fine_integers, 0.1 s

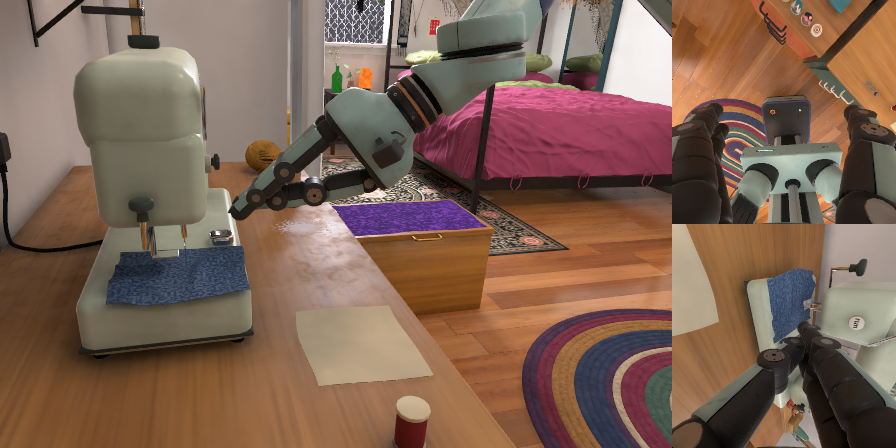R 264 -737 127, 44 -63 -64, 37 -53 77, 0, tips 0 26 174, 15 28 192, -15 27 192. L 528 -5 372, 0 0 -100, 0 -100 0, 152, tips 0 92 177, 15 -91 178, -15 -91 178. Camera 690 -417 320, -81 -46 -36, -50 86 4
26413,-73694,12742,21834,6857,3150,0,0,2563,17401,1517,2819,19168,-1517,2718,19163,52780,-536,37156,-31396,-43,-15,15230,0,9204,17656,1517,-9062,17800,-1517,-9062,17800

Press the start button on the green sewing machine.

26265,-72312,16168,21813,6526,3075,0,0,4563,15701,1517,1673,19070,-1517,1318,18963,52792,-573,37172,-31399,-44,-30,15230,0,9204,17656,1517,-9064,17799,-1517,-9064,17799
